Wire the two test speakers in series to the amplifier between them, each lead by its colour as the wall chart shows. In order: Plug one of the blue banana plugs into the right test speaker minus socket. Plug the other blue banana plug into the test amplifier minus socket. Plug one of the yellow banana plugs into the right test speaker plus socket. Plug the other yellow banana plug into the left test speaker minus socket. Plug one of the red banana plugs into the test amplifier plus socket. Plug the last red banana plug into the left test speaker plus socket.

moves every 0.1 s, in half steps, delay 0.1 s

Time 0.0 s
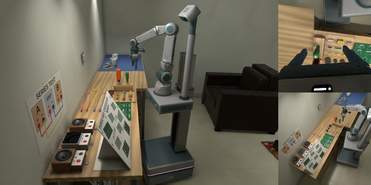C524 R489630673500600500526500403110e566540642

hold
B497500500
B488500500
B476500499
B464500499
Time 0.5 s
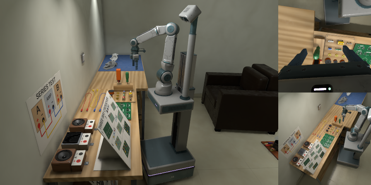C524 R492630674500600500526500403110e567540643

B454500499
B445500499
B439500499
B435500498
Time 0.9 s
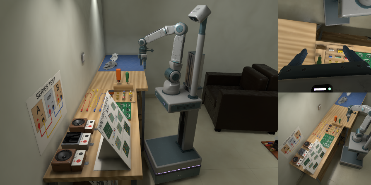C524 R512630679500600500526500403110e585540647

B434500498
B434500498
B437500498
B442500498
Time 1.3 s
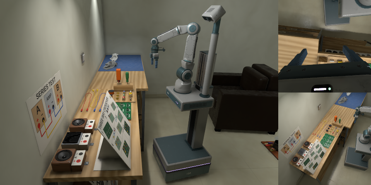C524 R540630687500600500525500403110e612540654

B450500499
B460500499
B471500499
B482500500
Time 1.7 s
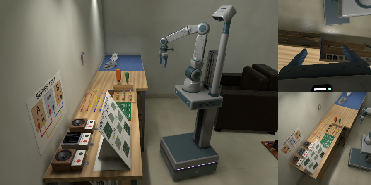C524 R560630692499600500525500403110e634540660

hold
B501500505
B504500512
B506500520
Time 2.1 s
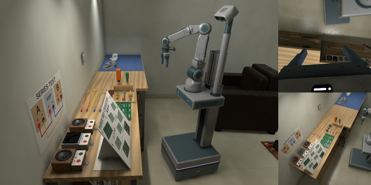C524 R562630692499600500526500403110e638540661

B507500528
B509500534
B511501541
B513501547
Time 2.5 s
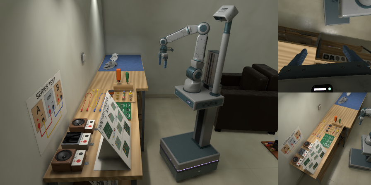C524 R556630684499600500534500406110e635540660

R499500498 B515501552
B517501557
B518501563
B519501568
